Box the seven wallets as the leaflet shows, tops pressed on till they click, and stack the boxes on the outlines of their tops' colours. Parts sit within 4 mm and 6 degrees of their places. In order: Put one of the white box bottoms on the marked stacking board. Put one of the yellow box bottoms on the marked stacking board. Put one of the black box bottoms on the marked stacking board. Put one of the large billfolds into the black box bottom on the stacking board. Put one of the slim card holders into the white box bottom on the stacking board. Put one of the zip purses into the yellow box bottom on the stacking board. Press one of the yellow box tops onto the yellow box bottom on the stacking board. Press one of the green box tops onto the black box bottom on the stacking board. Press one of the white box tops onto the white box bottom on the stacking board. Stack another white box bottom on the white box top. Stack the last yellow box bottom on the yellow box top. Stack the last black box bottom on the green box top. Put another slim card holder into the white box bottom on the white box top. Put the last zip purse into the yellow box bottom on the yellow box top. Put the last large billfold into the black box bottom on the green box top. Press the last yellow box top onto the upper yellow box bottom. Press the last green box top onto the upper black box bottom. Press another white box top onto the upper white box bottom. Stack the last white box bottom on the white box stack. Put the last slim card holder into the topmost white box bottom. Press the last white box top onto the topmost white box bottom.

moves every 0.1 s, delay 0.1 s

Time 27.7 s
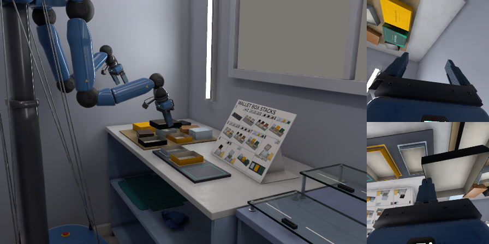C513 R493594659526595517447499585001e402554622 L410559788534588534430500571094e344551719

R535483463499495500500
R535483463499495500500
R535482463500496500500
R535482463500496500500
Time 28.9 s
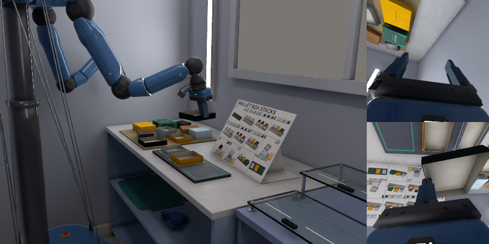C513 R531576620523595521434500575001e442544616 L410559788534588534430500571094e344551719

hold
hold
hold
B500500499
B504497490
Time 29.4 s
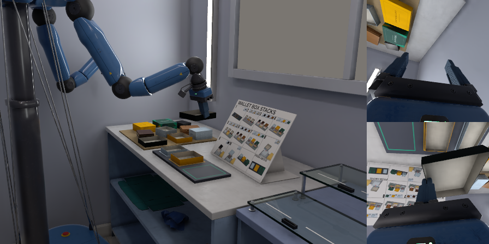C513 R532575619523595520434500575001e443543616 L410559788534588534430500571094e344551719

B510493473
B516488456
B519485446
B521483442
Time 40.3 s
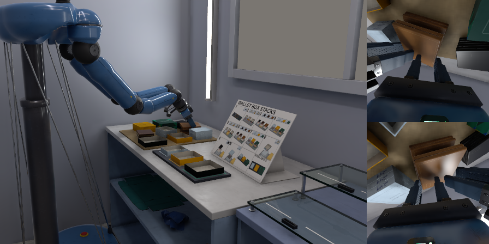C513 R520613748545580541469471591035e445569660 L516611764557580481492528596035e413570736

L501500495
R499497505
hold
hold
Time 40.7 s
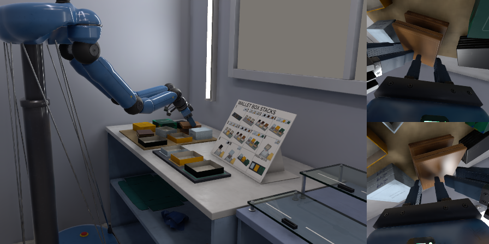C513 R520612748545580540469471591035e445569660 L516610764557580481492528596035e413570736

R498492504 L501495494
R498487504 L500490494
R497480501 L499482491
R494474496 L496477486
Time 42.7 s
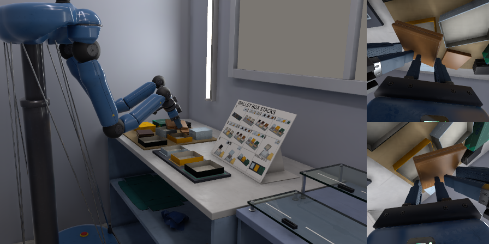C513 R500605709533579552475455585035e428591629 L497601725545589494489513599035e401584714

B500499499
B501498491
B503496477
R499498503 B505492461
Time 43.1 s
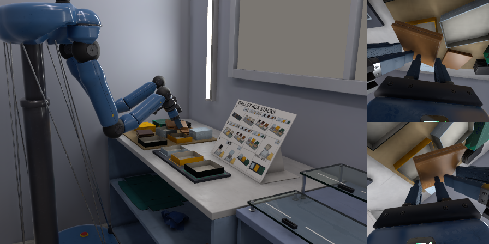C513 R501605708534579551476455586035e428591628 L498601723545589493490513599035e402584713

B506489449
B507487439
B508487433
B508486431
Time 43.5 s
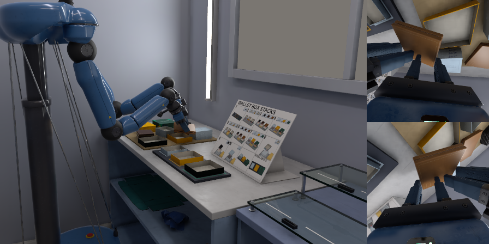C513 R513605684541579546489455588035e428591616 L512601700543589486504513599035e415584704

B507487435
B506489443
B505491454
B504493467
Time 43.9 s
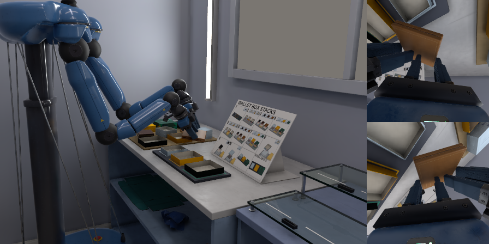C513 R522605650549579537506454589035e426591600 L525601666539589479523513596035e431584690

B502497483
hold
hold
hold
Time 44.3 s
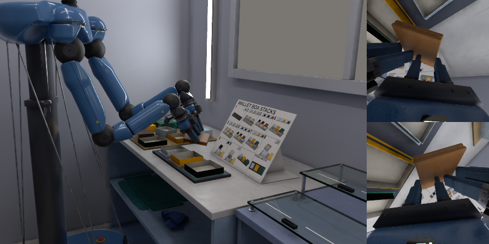C513 R524605639551579534512454588035e424591595 L527601654538589476529513595035e435584684

hold
hold
hold
hold
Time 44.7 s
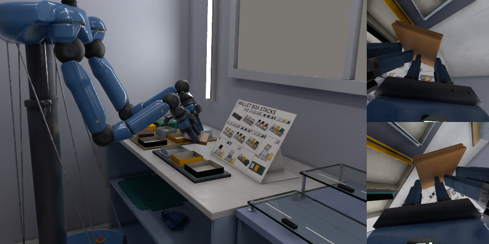C513 R524605640551579534512454588035e425591596 L527601655538589476529513595035e435584684

hold
R501497501502499499500 L498501492
R502497495502498499500 L499501486498499500500
R503498486501496499500 L499502478498497500500
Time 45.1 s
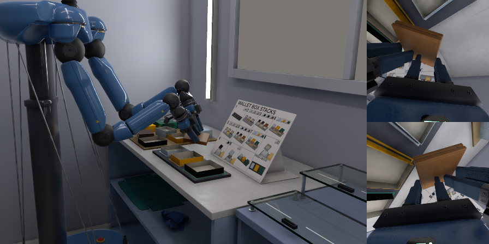C513 R524605639551579534511455588035e425591595 L527601655538589476529513595035e435584684

R504498478500493499500 L499502470497494500500
R505498470500490498500 L499503462495491499500
R507498464499487497500 L499503456494488499500
R507499463498485497500 L498503454494486498500
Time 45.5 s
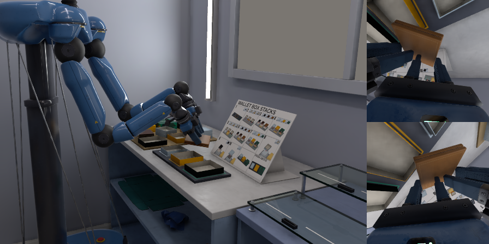C513 R526605629549579537503456590035e425591592 L528602644542588478520515597035e434584680

R508499464498484497500 L498502455494485498500
R507499465498483497500 L498502456494485497500
R506499466498483497500 L498502456494485497500
R506499466498483497500 L498503455494485496500
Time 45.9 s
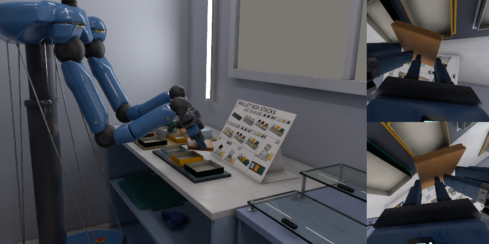C513 R529605611543579543480462590035e430589586 L528603627549585483499520598035e433582672

R506500465498484496500 L498502454495485496500
R505501463498485496500 L499503452495485496500
R504504463499485497500 L500504451495487496500
R503508468500488498500 L500507457496490496500
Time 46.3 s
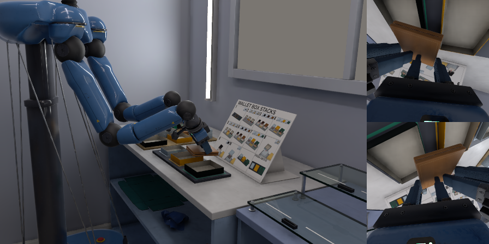C513 R533606594537580548458468585035e437586579 L528605609556582492477525594035e434578661

R502511476500492499500 L500509465496493497500
R500512487 L500511477
R499512497501498500500 L501510487497499498500
R498508502 L501505492
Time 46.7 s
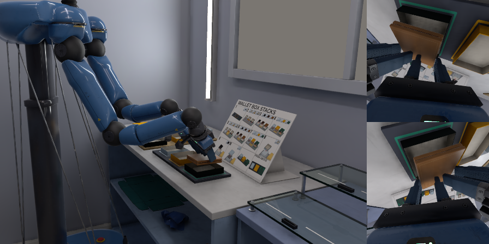C513 R535610582533580551447471580035e441583574 L528610596559580497467528590035e435573653

L501500495
R497501504502499501500
hold
hold
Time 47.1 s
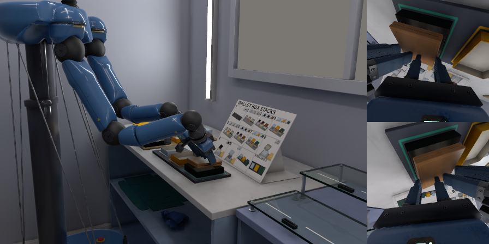C513 R535612581533580551446471579035e441584573 L528612595560580497467528590035e435573652

hold
R498502506503498501500 L501499496500500499500
R498504506505497500500 L501501496501499498500
R498507505 L501504496501499498500
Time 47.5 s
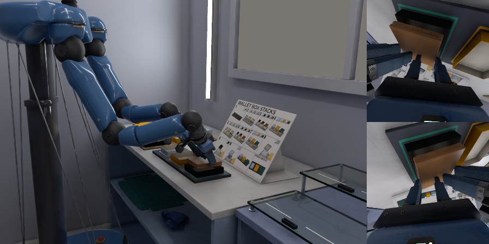C513 R535612581533579552446471579035e441583573 L528612595560580498467527590035e435573652

R498510505504498500500 L501506496500499498500
R498508506 L501504496
R498505505 L501502496
R498503503 L500500498
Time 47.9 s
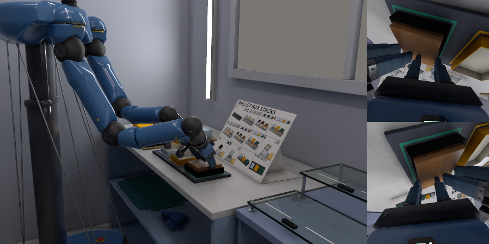C513 R535615581532577555444469577035e441584573 L528615595561579502465525590035e435572651

R499501501 L499499500
R500500500 L499498501
R500500499 L499499501
R501499497 L498499503
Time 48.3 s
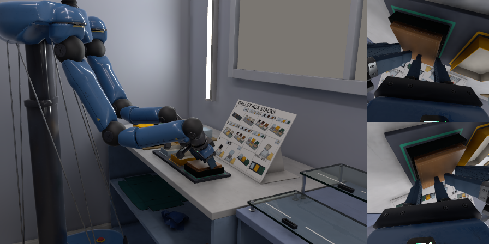C513 R535616581532577556444468576033e441583572 L527615596561579501465526590033e434573652

R502499496 L498500504
R501499497 L499500503
hold
hold
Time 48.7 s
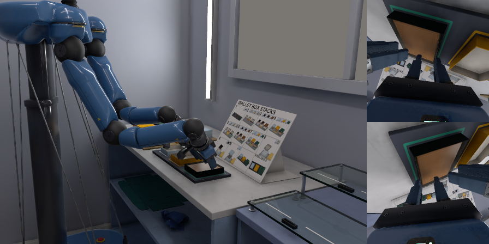C513 R536616580531576556444467576033e442583572 L527615597562579500466527590033e433574653

hold
R500495500 L499493500
R500489500 L499486503
R500479500 L499480514500502500500
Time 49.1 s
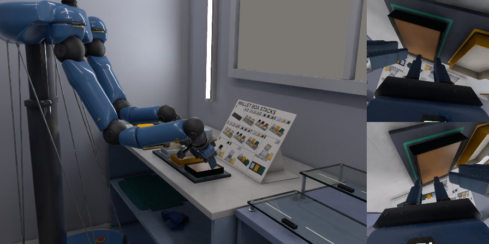C513 R536615580531576556444467576033e442582571 L526613597562579500466527590033e433574653

R499471501 L498479529501503501540
R499469501 L498484542501505502540
R500471501 L497492550501506502540
R500477500 L498497554501507502540
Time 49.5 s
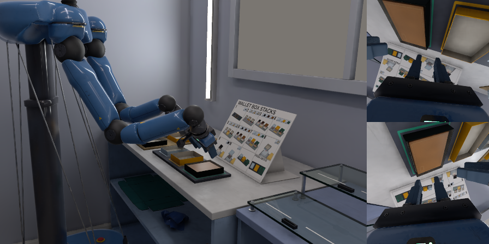C513 R536603580532576556444467576033e444581571 L525606611560580497471526592037e431579660

R500485500 L498498554501508503540
R500492500 L498499553501509503527
L498499553502510502500
R500499500 L499499554502510503500
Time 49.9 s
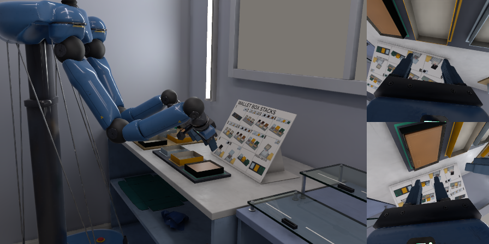C513 R536597580531576556444467576033e446580570 L524605634556582490482524596075e426586674

L499499554502510503500
L499499553502511503500
L499499553503511503500
L499498553503511503500
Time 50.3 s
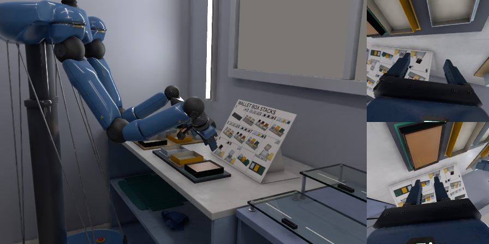C513 R536597580531576556444467576033e446580570 L522604658550585484497520598085e423589685

L498499554503512503500
L498499554503512503500
L499498554504512503500
L499498553504513502500
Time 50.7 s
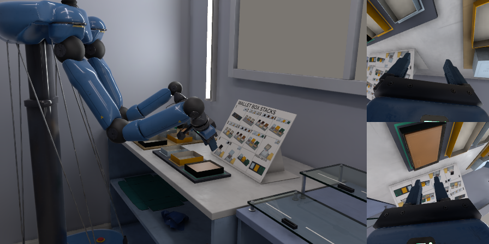C513 R536597580531576556444467576033e446580570 L521604682543588479515517598085e424589693

L498499553504513502500
L497499554504512502500
L497498554504512502500
L497499554504512502500
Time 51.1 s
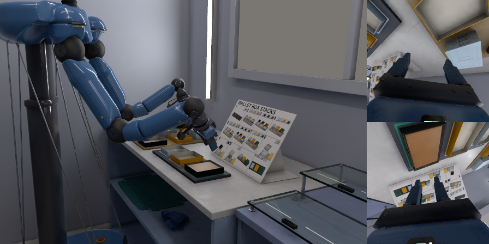C513 R536597580531576556444467576033e446580570 L519603705536590475533512594085e428587702

L497498554504512502500
L496498554505512501500
L495498554505512501500
L495499554504511501500
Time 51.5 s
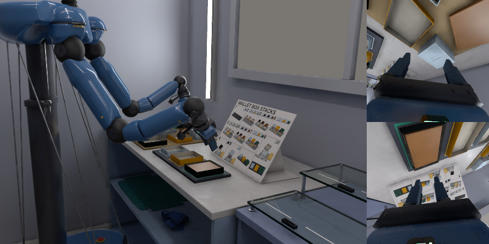C513 R536597580531576556444467576033e446580570 L517603729529592475550508586085e434583712

L494498554504511501500
L493498554504511500500
L492498554504510500500
L490498554504509500500
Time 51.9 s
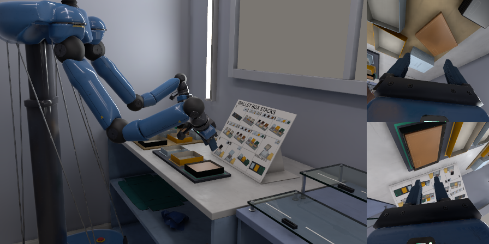C513 R536597580531576556444467576033e446580570 L514602753524594475564504577085e438577724

L489498553503508500500
L487500553503508500500
L486503551503507500500
L487510541502505500500
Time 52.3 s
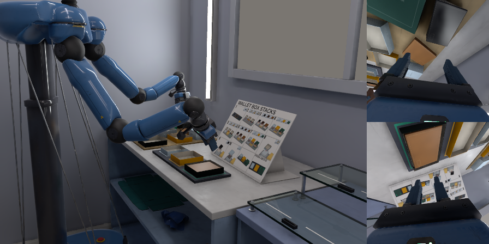C513 R536597580531576556444467576033e446580570 L508602776521595476573501568085e439569737

L489517530502503499500
L494519516
L498517505501500500500
L500511499
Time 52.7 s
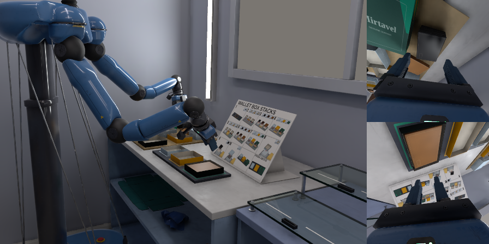C513 R536597580531576556444467576033e446580570 L504609787521595476576500565085e438565743

hold
hold
L500500500
hold
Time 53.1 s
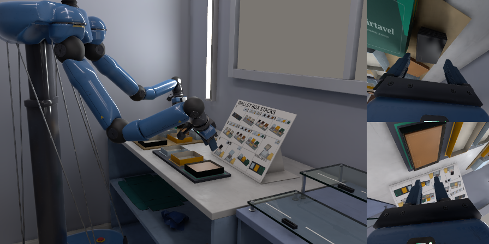C513 R536597580531576556444467576033e446580570 L504611787520595477576499565085e438565743

hold
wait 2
L500503500500501500500
L499508500
L499512500
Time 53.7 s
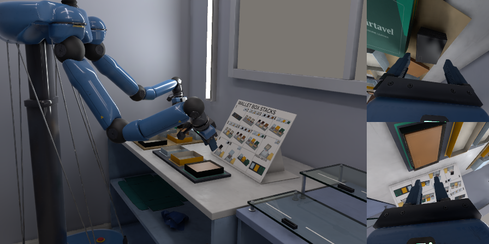C513 R536597580531576556444467576033e446580570 L504612787520595477576500564085e438565743

L499514500
L500511500
L500506500
L500502500
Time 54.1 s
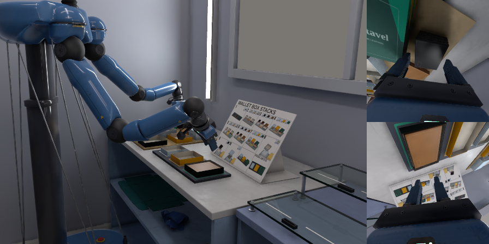C513 R536597580531576556444467576033e446580570 L504617787520595477577500564085e438566743

hold
hold
L500500500500500500474
hold
hold
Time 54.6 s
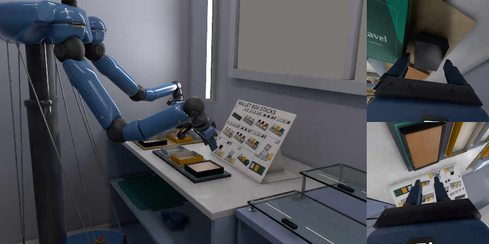C513 R536597580531576556444467576033e446580570 L504618787520595477577500564085e438566743

hold
hold
hold
L499498500
L499494500
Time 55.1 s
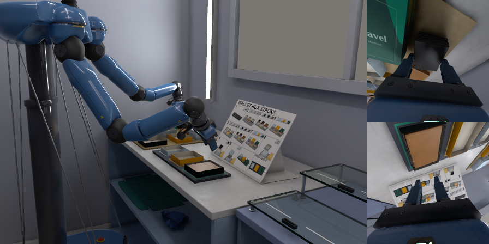C513 R536597580531576556444467576033e446580570 L504618787520595477577500564068e438566743

L500490500
L500486500
L500486500
L500491500
